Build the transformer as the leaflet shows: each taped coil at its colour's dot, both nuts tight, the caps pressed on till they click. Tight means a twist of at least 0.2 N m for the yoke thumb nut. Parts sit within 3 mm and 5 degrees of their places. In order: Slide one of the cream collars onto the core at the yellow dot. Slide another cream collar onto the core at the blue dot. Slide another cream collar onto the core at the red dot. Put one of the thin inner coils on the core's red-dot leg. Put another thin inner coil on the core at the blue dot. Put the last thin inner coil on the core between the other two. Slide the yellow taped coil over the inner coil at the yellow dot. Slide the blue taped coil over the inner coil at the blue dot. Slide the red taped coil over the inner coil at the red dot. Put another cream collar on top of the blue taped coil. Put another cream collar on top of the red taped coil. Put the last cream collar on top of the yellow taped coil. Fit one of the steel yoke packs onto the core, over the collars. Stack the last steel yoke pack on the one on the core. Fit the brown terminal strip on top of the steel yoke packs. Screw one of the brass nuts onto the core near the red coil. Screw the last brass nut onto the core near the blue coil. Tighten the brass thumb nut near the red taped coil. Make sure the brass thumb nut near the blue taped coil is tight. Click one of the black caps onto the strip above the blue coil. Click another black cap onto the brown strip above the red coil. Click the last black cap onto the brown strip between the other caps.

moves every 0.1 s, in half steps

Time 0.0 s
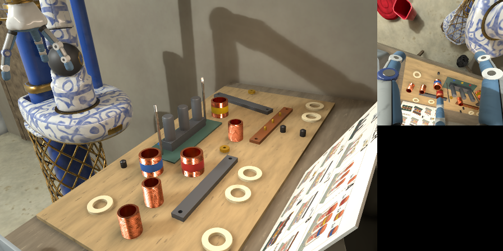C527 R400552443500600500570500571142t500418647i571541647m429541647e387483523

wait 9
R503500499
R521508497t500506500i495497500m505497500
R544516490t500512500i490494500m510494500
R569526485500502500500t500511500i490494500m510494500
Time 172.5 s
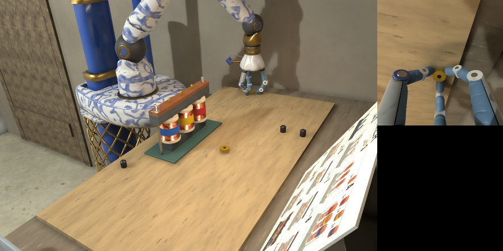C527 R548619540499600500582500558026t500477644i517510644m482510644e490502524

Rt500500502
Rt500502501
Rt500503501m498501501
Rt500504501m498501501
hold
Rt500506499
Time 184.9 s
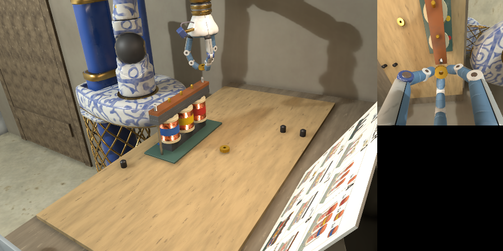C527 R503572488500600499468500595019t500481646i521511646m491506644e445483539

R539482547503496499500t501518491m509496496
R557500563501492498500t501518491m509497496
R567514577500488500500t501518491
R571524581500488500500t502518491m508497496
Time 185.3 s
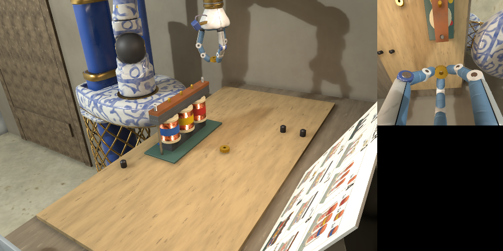C527 R514572500500600500463500593020t500482646i521511646m491507644e446483536

R573532583501488498500t502518491
R570538580501486498500t502518491
R569542578501486498500t502518491m507497496
R569548578503488499500t502518491
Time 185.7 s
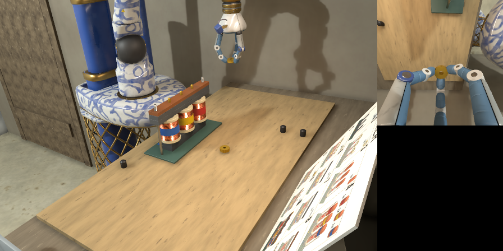C527 R529579517499600500454500589020t500482646i521511646m491507645e454486521

R567552574501488498500t502518491
R565558573501488498500t502518491i476480482m507497497
R562562571501488498500t502518491
R558568566501488498500t502518491
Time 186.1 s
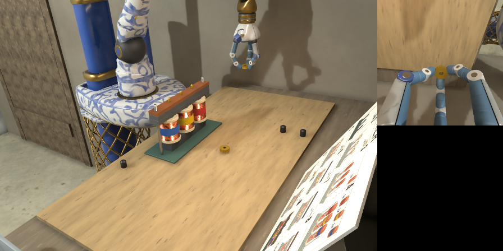C527 R543591533499600500447499585020t500482646i520511646m490507645e473495512

R554576561499488497500t502518491i477479482
R545584553499488497500t502518491m508498496
R535590542499488497500t502518491
R521580523501492498500t502518491e552544497
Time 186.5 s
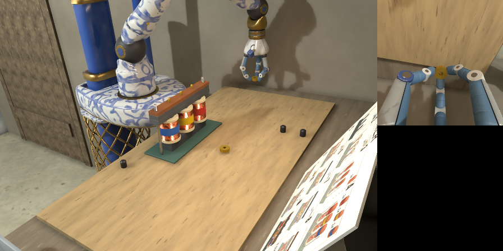C527 R553608544499600500439499579020t500481646i519511646m490507645e491506513

R508562510501494498500t502518491i477478483e533532493
R502542501t502518491
R498524499t502518491
R498512499t502516493i480480486m506500498
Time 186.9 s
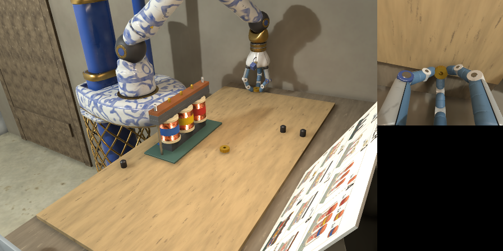C527 R554618545499600500437499578020t500481646i519511646m490507645e496511512

Rt501513494i484484489m503501498
Rt501514493i483483488m504500498
Rt501516492i480481486m507498496
R500500500t501518491i478480484m509497496
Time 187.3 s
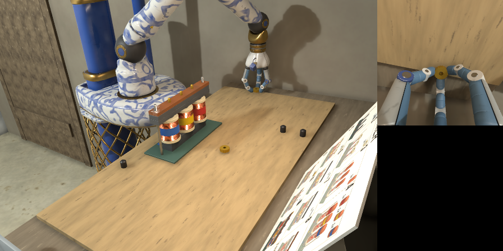C527 R554619545500600500437500578020t500481646i520511646m489507645e496511512

Rt501517491
Rt501517491
Rt502517491
Rt501515493i480483487m506498497
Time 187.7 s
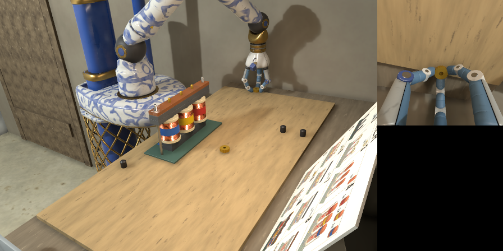C527 R554619545500600500437500578020t500481646i520511646m490507645e496511512

Rt501506498i492492496m503499499
Rt500499500i500500501m499500500
Rt500499500i501500500m499501500
Rt500498500i501500500m499501500
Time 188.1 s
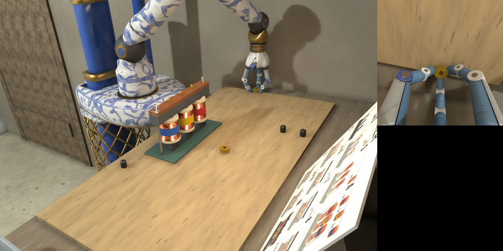C527 R554618545500600500437500578022t500480646i520512646m489507645e496511512

Ri502501500m498502500
Rt500496500i504502500m495503500
Rt500492500i508503500m489506501
Rt500490500i509504500m489506501
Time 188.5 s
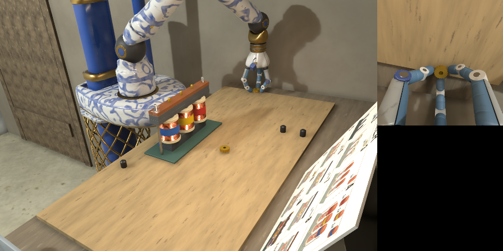C527 R554618545500600500437500578032t500476646i524514646m484510645e496511512

Rt500491500i508504500m492504501
Rt500494501
R500488500t500500501i499499501m498501501
R500472500t500502501
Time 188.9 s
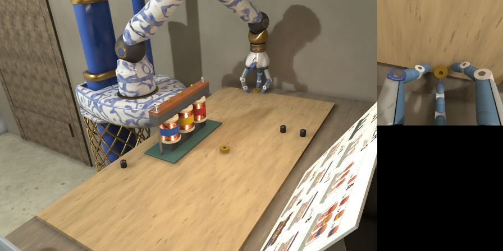C527 R554618545500600500437500578048t500467647i530517646m476514646e496511512

R501460498t500503500i496498500
R501458498i498500500m501499500
R500470500t500507498i491495497m509495497
R500486500t500501500i498499500m499500500
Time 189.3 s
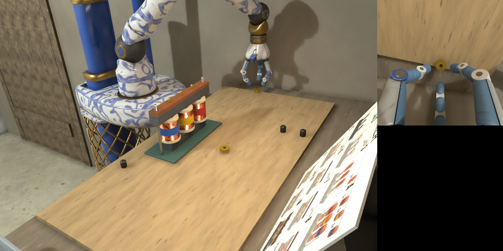C527 R554611545500600500437500578043t500470647i527516646m476514647e492507512

R500496500
hold
Rm498501500
hold
hold
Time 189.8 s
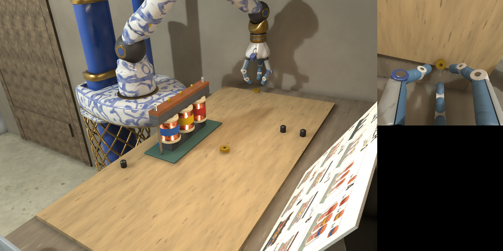C527 R554610545500600500437499578042t500471647i525515646m475514646e492507512

R496512495
R494524491
R495534492
R496536495
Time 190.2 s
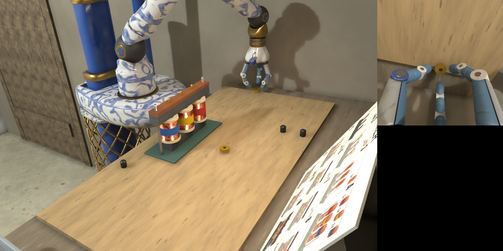C527 R553614544500600500437499578042t500471647i525515646m475514646e493509511

R498528499
R498520499
hold
hold
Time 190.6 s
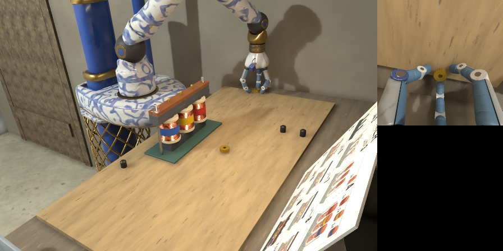C527 R553618544500600500437500578042t500471646i525515646m475514646e495510511

hold
Rt500505500i496498500m504498500
hold
R500504500m504498500
Rt500505500i496498500m504498500
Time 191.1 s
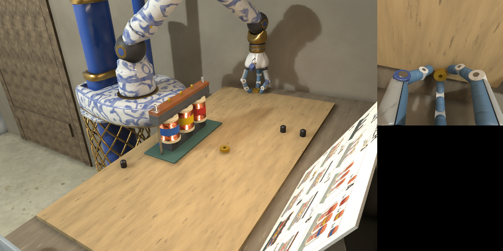C527 R553618544500600500437500578034t500475646i522513646m478513646e495510511

Ri496498500m504498500
Rt500505500i496498500m504498500
Rt500505500i496498500m504498500
Rt500505500i496497500m504497500
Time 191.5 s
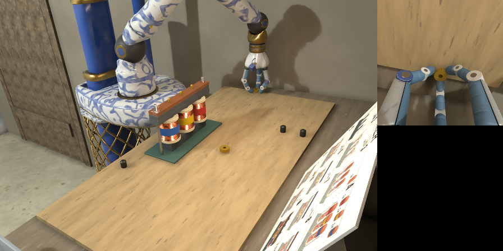C527 R553618544500600500437500578026t500479647i519511646m482510647e495510511

Rt500505500i501500500m499500500
Rt500507497i492495496m508495496
Rt500514493i483490490m518490490
Rt500519490i476486485m525486485
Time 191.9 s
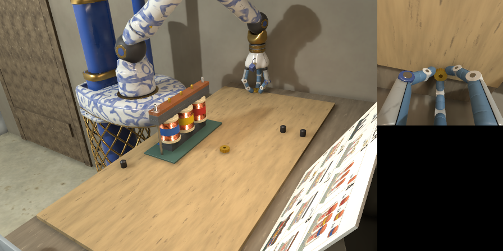C527 R553618544500600500437500578022t500482646i517510646m484510646e495510511

R497496501m523487485
R498484499t500517491
R496460495500502500500
R490436489500504500500i476488486m521487486
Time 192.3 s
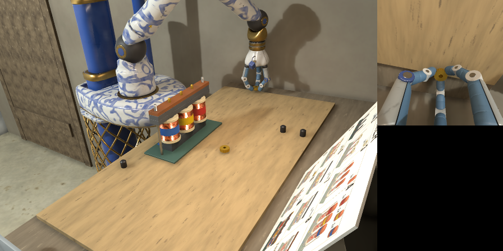C527 R553615543500600500438500578021t500482646i518509646m485510646e493508511

R479422477500508500500
R469418463500510500500
R458420451500512500500
R452426445501512503500
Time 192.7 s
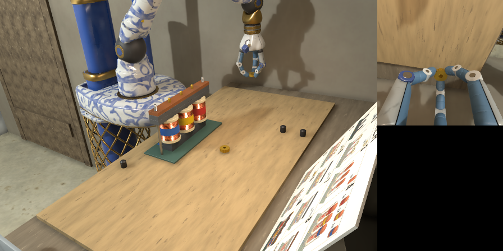C527 R547598536501600500443501582021t500482646i517509646m485509646e479498511

R446430439501512503500
R442436434501512503500
R441444433500512500500
R440448431499512502500
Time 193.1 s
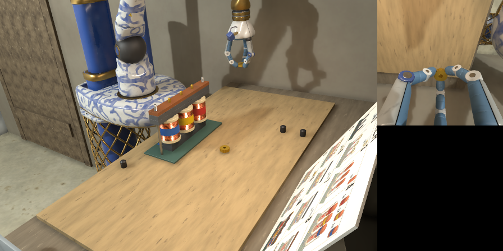C527 R535584523501600500451500587021t500482646i517509646m485509646e460489515

R437452428501512503500
R435456427501512503500i476489486
R433460426499512502500
R433464426499510502500
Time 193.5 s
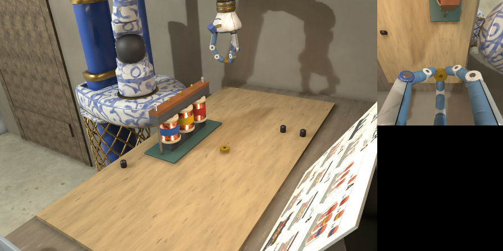C527 R521575508501600500459500591021t500482646i517510646m485509646e448484530

R431468422501512503500
R431474422501512503500
R438488429499510502500
R446502439499508502500
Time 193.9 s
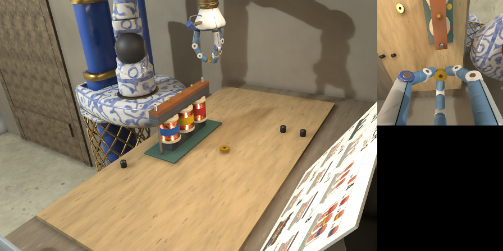C527 R509570495501600501465500594021t500482646i517510646m485509646e446483540

R460516458499506502500
R481530478
R493528493
R498516499
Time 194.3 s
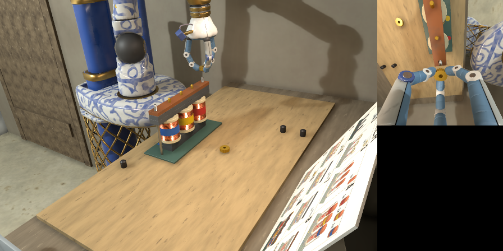C527 R502575487500600501469499595021t500482646i517510646m485509646e445483537

R500504500
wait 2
R500500500
hold
Ri475490486
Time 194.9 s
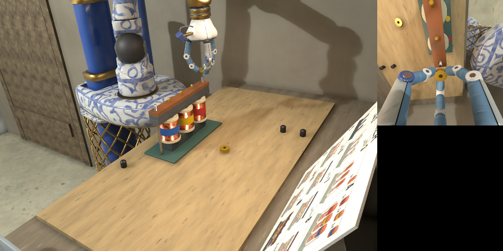C527 R502576487500600500469500595021t500482646i517510646m485509646e446483537

hold
R499500497
R496504495
R494506491
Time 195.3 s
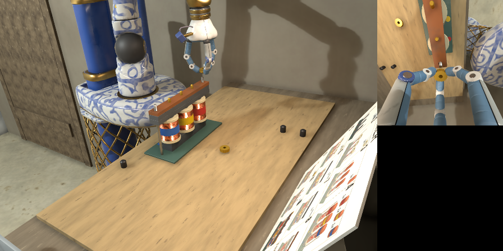C527 R502576487500600500469500595021t500483646i516511646m484509646e445483537

R494506491i477488486m523488486
R494508494
R496508495
R498510496
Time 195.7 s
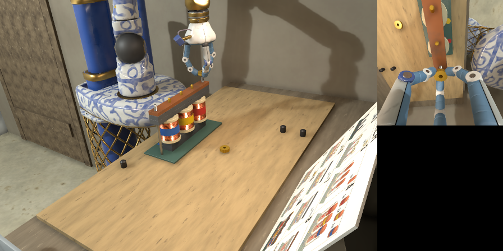C527 R500578485500600500469500595021t500483646i516511646m484509646e445483535

R498510499
R500510500
R500510500
R500512500
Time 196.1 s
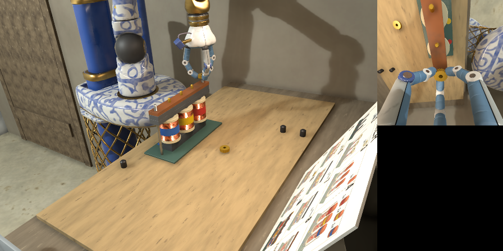C527 R500580485500600500469500595021t500483646i516511646m484509646e445483534

R500510500
R500506500
hold
Ri477487486
hold
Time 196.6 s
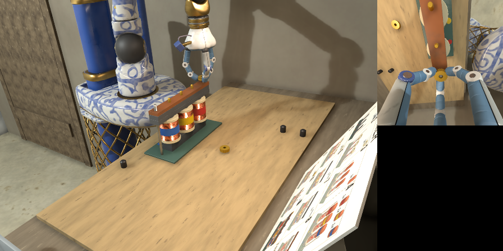C527 R500582485500600500469500595021t500483646i516511646m484509646e445483533

R498502499500508500500t500515492i479488487m522489487
R499502497500544500500t500513493i481489489m520491489
R501500498500584500500t500512495i483491491m518491491
R500502500500604500500t500510496i483492492m516491492
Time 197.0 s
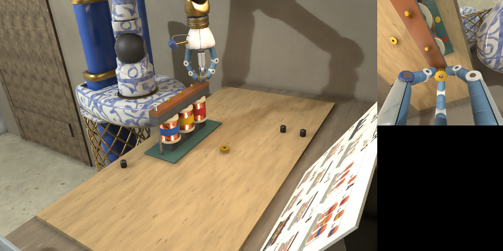C527 R500582485500600500509500600021t500483646i518510646m485511646e445483533

R500502500500606500500i483493492m514491492
R500502500500606500500t500509496i484494493m513491493
R500502500500608500500
R500502500500608500500i484495493
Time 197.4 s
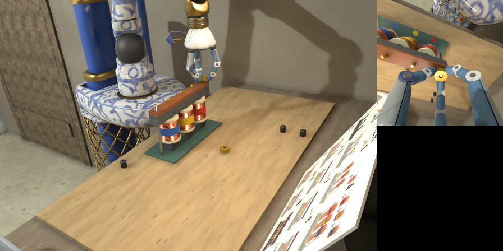C527 R500582485500600499577500564021t500482646i518510646m485510646e445483533

R501502498501608498500m512492493
R501502498501606498500m512492494
R503502499500608500500
R503502499502606501500
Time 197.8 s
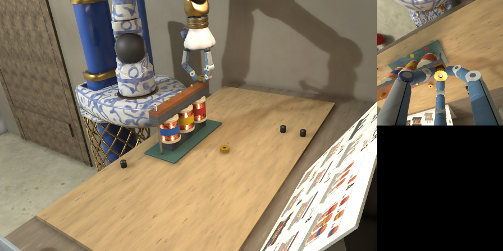C527 R500582485500600499600500491021t500482646i517510646m485510646e445483533

R503502499501608498500
R503502499501608498500
R501500498500606500500
R502502497500608500500
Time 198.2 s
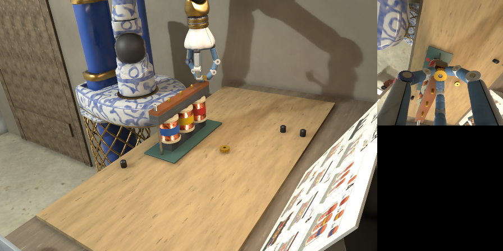C527 R500582485500600500563500423021t500481646i517510646m485509646e445483533

R504502498500608500500
R502502497501606498500i486496494m512494494
R502502497501608498500
R502502497500610500500
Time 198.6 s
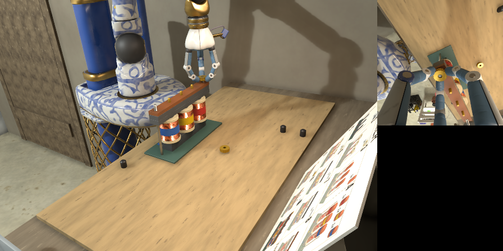C527 R500582485500600500490500401022t500481646i516510646m484509646e445483533

R502502497500608500500i487495494
R502502497498608499500
R502502497498606499500
R502500497500608500500
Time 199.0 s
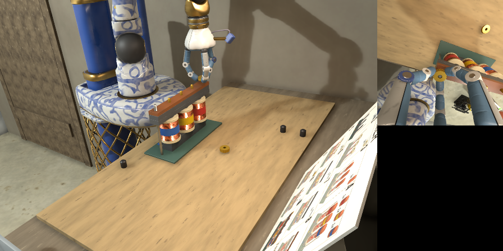C527 R500582485500600500422500437022t500481646i515510646m483509646e445483533

R502500497500606500500
R499502497500606500500
R499502497500608500500
R499502497500608500500
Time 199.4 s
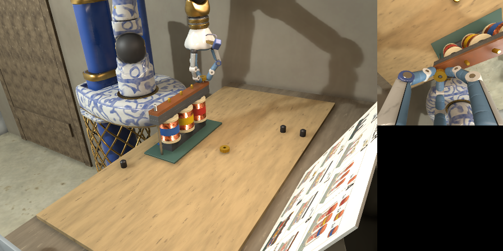C527 R500582485500600500401500511022t500482646i515511646m483510646e445483532

R499500497500602500500i489494494m514494493
R501500498500564500500
hold
hold
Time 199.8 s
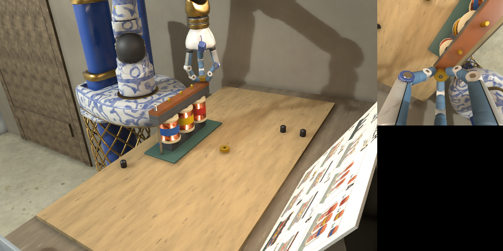C527 R500582485500600500412500547022t500483646i516511646m484511646e445483532

hold
R498498499t500504498i494496497m507496497
R498494499500490500500t500499500i499500500m500500501
R498496499500452500500i501501500m499500500
R498496499500412500500t500499500i501501500m499501500
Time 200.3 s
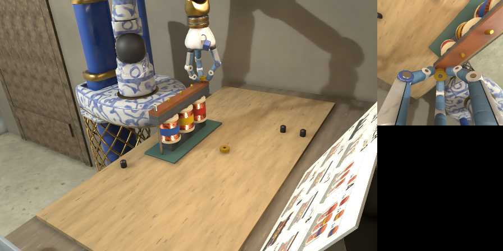C527 R500581485500600500406500534025t500481646i517512646m482511647e445483533

R498498499500392500500t500499500i502501500m499502499
R500500500500386500500t500498500i503501500m499502499
R499500502500386500500t500494499i504501500m496502499
R500500500500388500500t500493499m497501500
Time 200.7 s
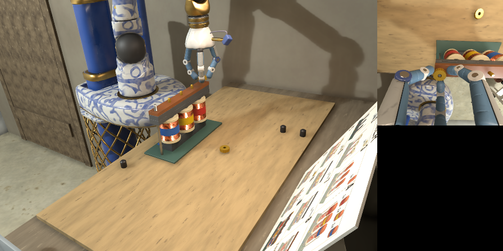C527 R500581485500600500416500446033t500476646i520513646m479513646e445483533

R500500500500388500500t500496500i503501500
R500500500500386500500m499500501
R500500500500386500500
R500500500500386500500
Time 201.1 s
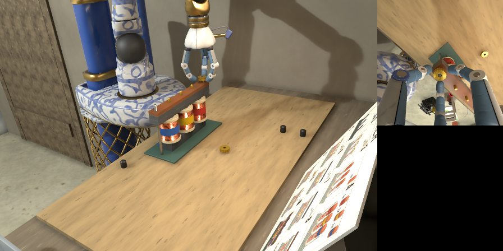C527 R500581485499600500484500401037t500473646i523514646m477513647e445483533

R500500500500388500500
R500500500500390500500
R500500500500386500500
R500500500500386500500
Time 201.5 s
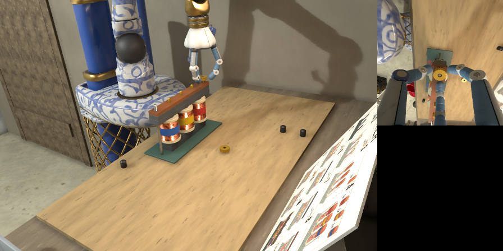C527 R500581485500600499562499421037t500473646i523514646m477513647e445483533

R500498500500388500500
R500498500502386501500
R500500500500386500500
R500500500500388500500
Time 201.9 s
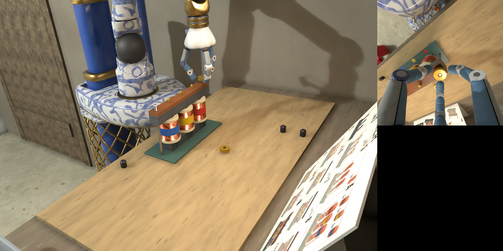C527 R500581485500600500599500483037t500473646i523514646m477513647e445483533

R499500502499388502500
R500500500499388502500
R500500500500386500500
R500500500500386500500
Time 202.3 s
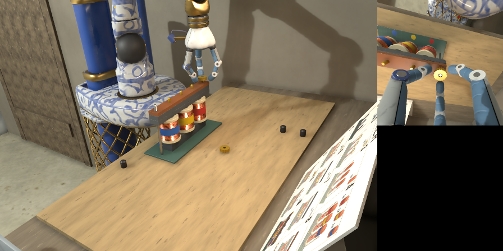C527 R500581485500600500572500569037t500473646i523514646m477513647e445483533

R498500499500386500500
R498500499500386500500
R500500500500388500500
R500500500500388500500
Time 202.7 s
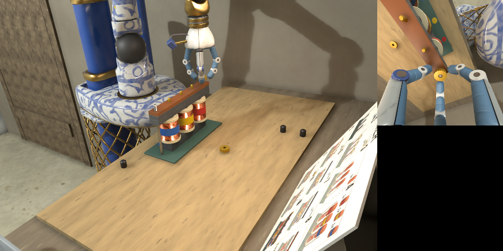C527 R500581485500600500497500600037t500473646i523514646m477513647e445483533

R500498500500388500500
R500498500500394500500
R500500500498434499500
hold
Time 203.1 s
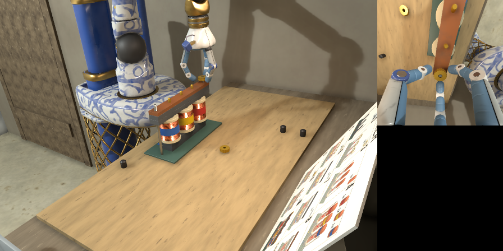C527 R500581485500600500441500580037t500473646i523514646m477513647e445483533

hold
hold
Rt500504501i497498501m505497500
R500500500500502500500
R500498500500504500500t500505500i496497500m505497500
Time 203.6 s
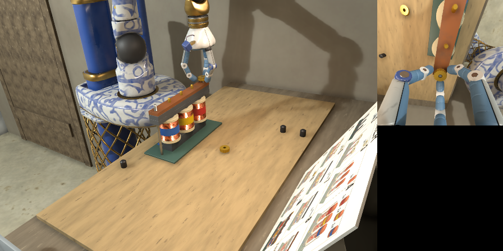C527 R500581485500600500441500581030t500477647i521512647m481511647e445483533

R500498500500506500500t500506500i495497500m505497500
R500500500500508500500t500506500i495497500m501499500
R500500500500518500500t500506500i495497500
R500500500502554501500t500503499i497498499m505497498
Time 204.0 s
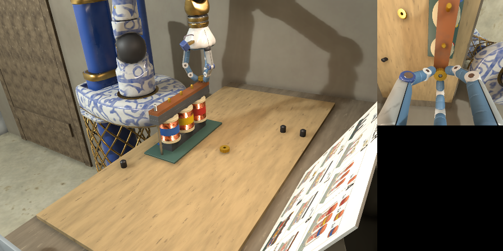C527 R500581485500600500452500588024t500481648i517510648m482511648e445483533

R500500500502590501500t500505497i493496496m510494495
R500502500500608500500t500509495i489494493m514492493
R500500500498610499500t500510495i487494493m514491493
R500500500500612500500t500511495i485494493m514490493
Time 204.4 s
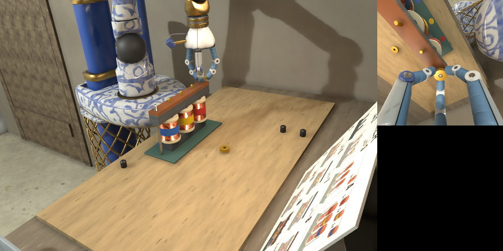C527 R500581485500600499528500596022t500482647i517509646m484510647e445483533

R500500500500612500500
R500498500500612500500
R500498500500612500500i485493493
R500500500501612498500
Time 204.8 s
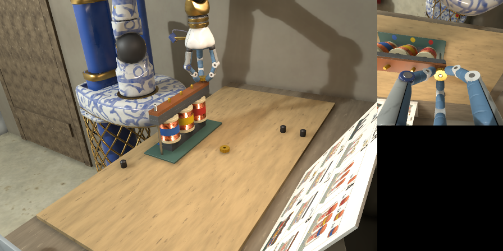C527 R500581485500600500589500545021t500482647i517509646m484510647e445483533

R500500500501612498500
R500498500500612500500
R501500498502610501500
R501500498500610500500
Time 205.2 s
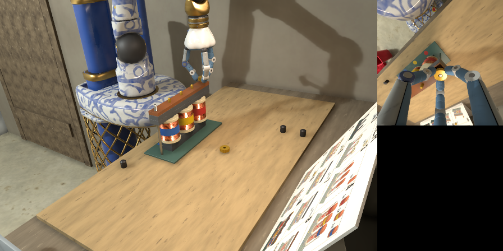C527 R500581485500600500597500475021t500482647i517509646m484510647e445483533

R501498498500612500500
R501500498500610500500i484495493
R501500498500610500500
R501498498500612500500
